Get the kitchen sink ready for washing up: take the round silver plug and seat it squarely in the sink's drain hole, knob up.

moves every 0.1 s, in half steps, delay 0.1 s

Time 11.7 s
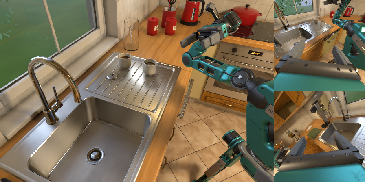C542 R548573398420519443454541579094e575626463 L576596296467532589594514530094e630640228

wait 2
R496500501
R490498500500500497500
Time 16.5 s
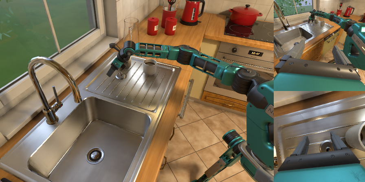C542 R462659471451584523543500590064e562618454 L576596296467532589594514530094e630639228

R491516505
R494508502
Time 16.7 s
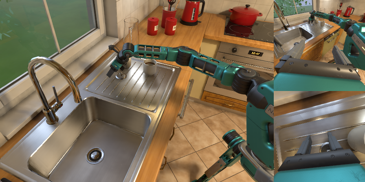C542 R461660472451584523543500590048e561618453 L576596296467532589594514530094e630639228

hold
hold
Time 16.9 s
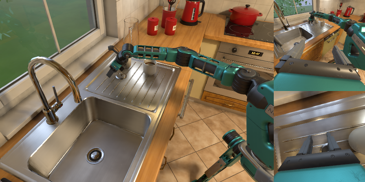C542 R461661472451584523543500590048e561618453 L576596296467532589594514530094e630639228

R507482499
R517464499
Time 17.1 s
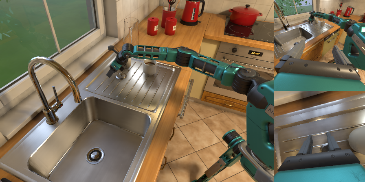C542 R462660472451584523543500590048e562618453 L576596296467532589594514530094e630639228

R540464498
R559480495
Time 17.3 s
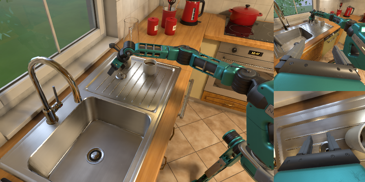C542 R465655472451584524543500590048e566617457 L576596296467532589594514530094e630639228

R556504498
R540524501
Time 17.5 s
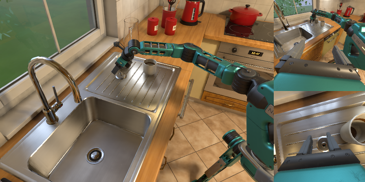C542 R472655471451584524543500590048e572616462 L576595296467532589594514530094e630639228

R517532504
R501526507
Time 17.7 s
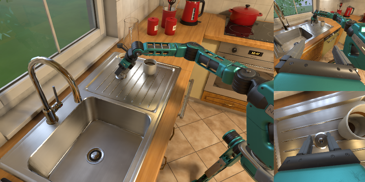C542 R474658472451584524543500590048e574616463 L576596296467532589594514530094e630639228

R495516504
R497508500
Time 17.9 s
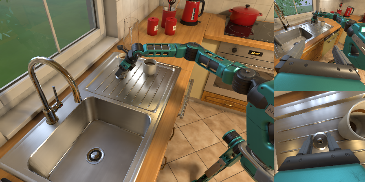C542 R474660472451584524543500590048e574616463 L576596296467532589594514530094e630639228

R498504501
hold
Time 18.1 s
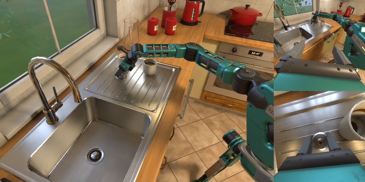C542 R473661472451584524543500590048e574617463 L576596296467532589594514530094e630639228

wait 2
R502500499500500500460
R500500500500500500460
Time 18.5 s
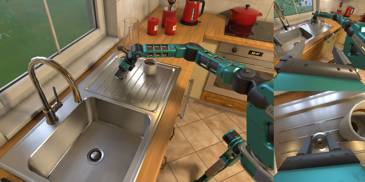C542 R473661473451584523543500590048e574617463 L576596296467532589594514530094e630639228

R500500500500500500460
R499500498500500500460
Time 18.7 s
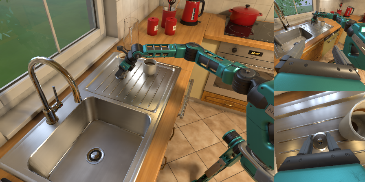C542 R473661473451584524543500590038e574617463 L576596296467532589594514530094e630639228

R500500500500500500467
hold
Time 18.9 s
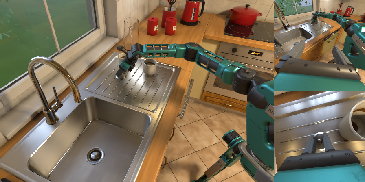C542 R473661472451584524543500590021e574617463 L576596296467532589594514530094e630639228

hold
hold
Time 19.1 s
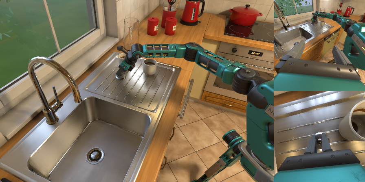C542 R473661473451584523543500590019e574617463 L576596296467532589594514530094e630639228

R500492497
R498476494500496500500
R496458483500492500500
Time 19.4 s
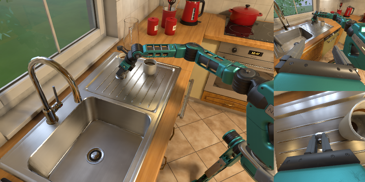C542 R473660472451584523543500590019e574616463 L576596296467532589594514530094e630639228

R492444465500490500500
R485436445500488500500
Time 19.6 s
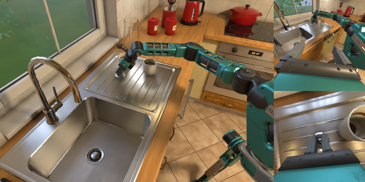C542 R473655470450584522539500592019e573616462 L576596296467532589594514530094e630639228

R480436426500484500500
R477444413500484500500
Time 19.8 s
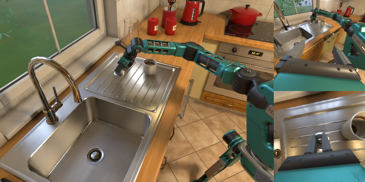C542 R471647463449584519535500594019e570615460 L576596296467532589594514530094e630639228

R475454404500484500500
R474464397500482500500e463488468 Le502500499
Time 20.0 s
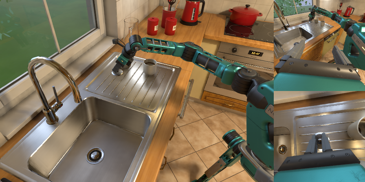C542 R469642453448584516529500596019e566615457 L576596296467532589594514530094e630639228

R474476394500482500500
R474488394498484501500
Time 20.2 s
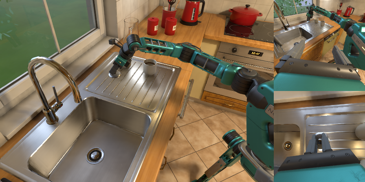C542 R466638441447584512522500598019e561613453 L576596296467532589594514530094e630639228

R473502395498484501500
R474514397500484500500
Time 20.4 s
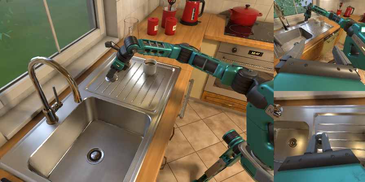C542 R463637430447584509516500599019e557613449 L576596296467532589594514530094e630639228

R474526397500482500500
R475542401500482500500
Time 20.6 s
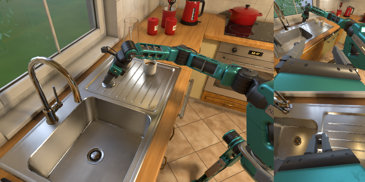C542 R460639418446584505510500600019e553614443 L576596296467532589594514530094e630639228

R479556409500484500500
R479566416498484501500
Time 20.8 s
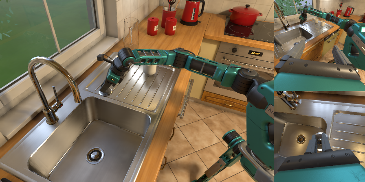C542 R458644408446584502503500600019e550616439 L576596296467532589594514530094e630639228

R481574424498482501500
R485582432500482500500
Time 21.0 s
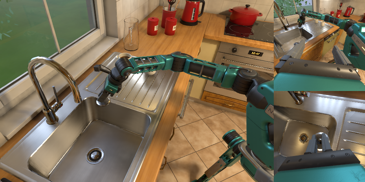C542 R456652398446584498497500600019e548619435 L576596296467532589594514530094e630639228

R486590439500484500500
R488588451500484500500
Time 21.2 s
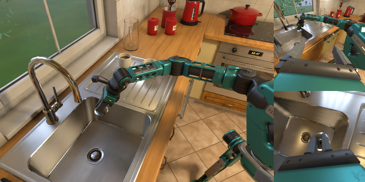C542 R454661391446584495490500600019e546623431 L576596296467532589594514530094e630639228

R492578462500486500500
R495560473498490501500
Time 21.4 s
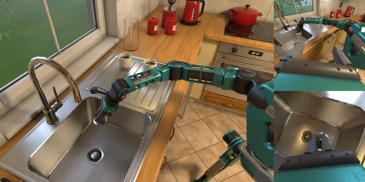C542 R453669387447584492486500599019e546625429 L576596296467532589594514530094e630639228

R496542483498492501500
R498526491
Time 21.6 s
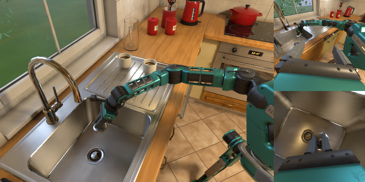C542 R452677383447584489481500598019e545629426 L576596296467532589594514530094e630639228

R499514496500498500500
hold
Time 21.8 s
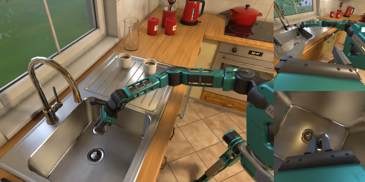C542 R452680383447584488480501598019e545630425 L576596296467532589594514530094e630639228

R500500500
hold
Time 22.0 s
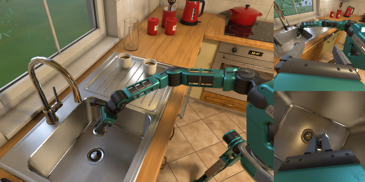C542 R452680382447584488479500598019e545630425 L576596296467532589594514530094e630639228

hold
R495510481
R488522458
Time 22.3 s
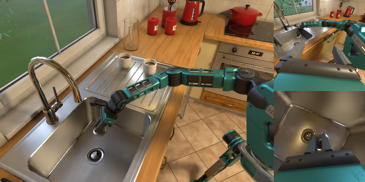C542 R452681381447584488479501598019e545630424 L576595296467532589594514530094e630639228

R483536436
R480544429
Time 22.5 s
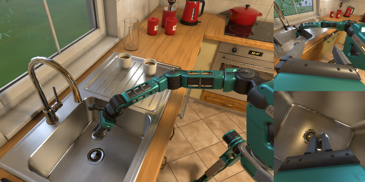C542 R450684374447584488479501598019e543632417 L576596296467532589594514530094e630639228

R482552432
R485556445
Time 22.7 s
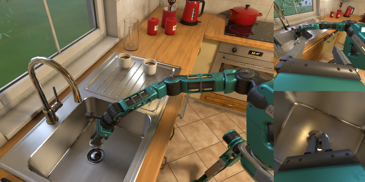C542 R448690367447584488479501598019e542634407 L576596296467532589594514530094e630639228

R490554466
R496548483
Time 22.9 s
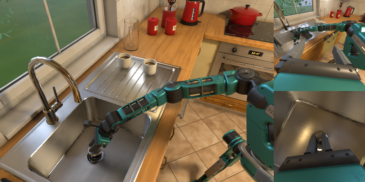C542 R447696362447584489479500598019e542636399 L576596296467532589594514530094e630639228

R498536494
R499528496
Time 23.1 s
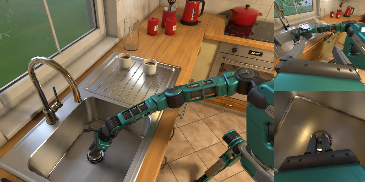C542 R447701362447584488479501598019e542637394 L576596296467532589594514530094e630639228

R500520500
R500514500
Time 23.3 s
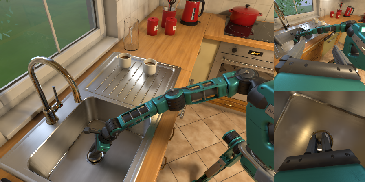C542 R446703361447584488479501598019e543638392 L576596296467532589594514530094e630639228

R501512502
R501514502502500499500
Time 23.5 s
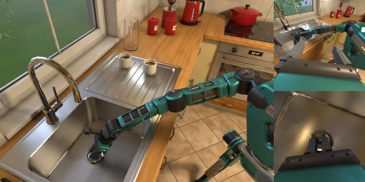C542 R446703361447584489479500598019e543638391 L576595296467532589594514530094e630639228

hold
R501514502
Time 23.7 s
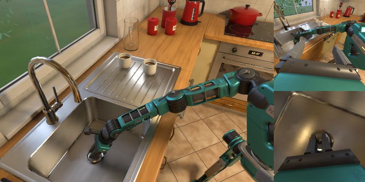C542 R446703361447584489479500598019e543638390 L576595296467532589594514530094e630639228

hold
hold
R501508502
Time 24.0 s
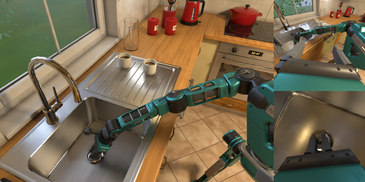C542 R446703361447584489479500598019e543638389 L576595296467532589594514530094e630639228

R501504502500500500520
hold
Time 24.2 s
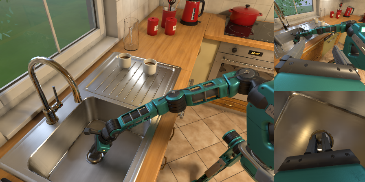C542 R446703361447584489479500598020e543638391 L576596296467532589594514530094e630639228

hold
hold
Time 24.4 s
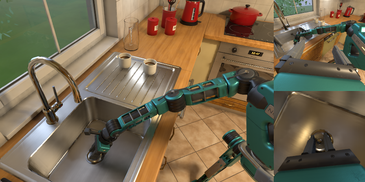C542 R447704362447584489479500598038e543638392 L576596296467532589594514530094e630639228

hold
hold
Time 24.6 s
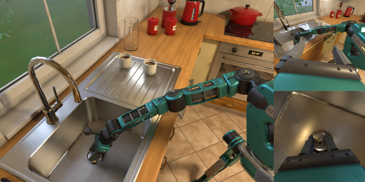C542 R447704361447584489479500598039e543638392 L576595296467532589594514530094e630639228

R500496500
R504482502500500497500
R510464502500500497540
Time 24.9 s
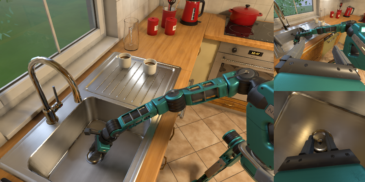C542 R447703361447584489479500598039e542638394 L576595296467532589594514530094e630639228

R518444503500500497540
R526432507502500496540
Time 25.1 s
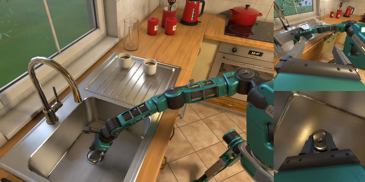C542 R448698362448585489479500598046e542636401 L576596296467532589594514530094e630639228

R536424509501500494540
R546422509501500494534
